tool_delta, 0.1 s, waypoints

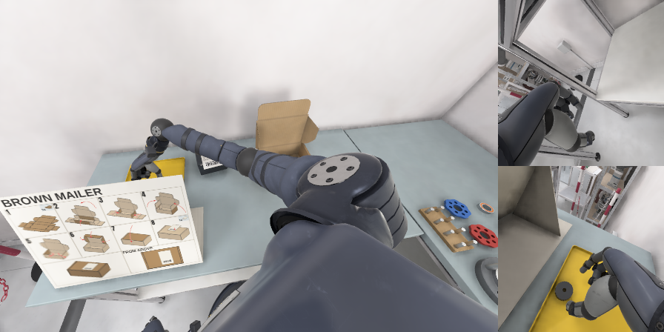R -370 545 362, 6 96 -29, -99 1 -17, 36, tips 15 11 124, 15 82 125, 7 43 74, -10 40 66, -22 39 60. L -321 860 -60, -24 97 -2, 76 17 -63, 27, tips 15 -17 125, 15 -75 125, 6 -43 75, -10 -41 66, -22 -39 60. Base. Head -50 51. Camera 1466, 0 77 63, 100 0 0

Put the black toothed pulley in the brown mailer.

R501500535500500500499t500500500i500500500m500500500r500500501l500500500 L501499500500500500499t499500499i500500500m500500500r500500500l500500500 B500500500 E502500
